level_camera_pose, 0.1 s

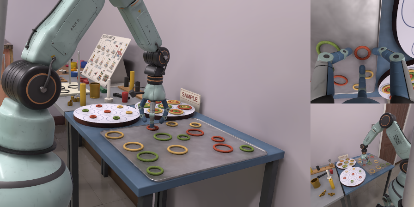R 11 382 1146, 0 100 0, 7 0 100, 56, tips 0 -36 146, 31 18 146, -31 18 146. Base. Camera 419, 1 26 96, 100 -5 0
R503595537500600500507500600056t500500500i500500500m500500500 B500500500

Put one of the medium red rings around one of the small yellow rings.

R503598537500600500507500600056m499500500
